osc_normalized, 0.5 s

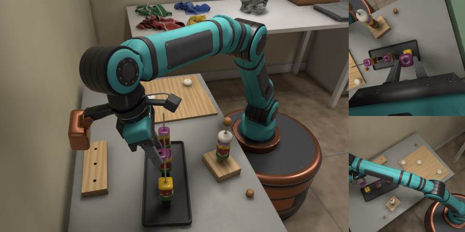R 478 726 216, -31 -5 -95, -14 99 0, 33. Camera 397 1142 660, 8 -78 -63, -100 -9 0

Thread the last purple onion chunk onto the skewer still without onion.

[-0.024, -0.004, -0.191, 0.000, 0.000, -0.001, 0.50]
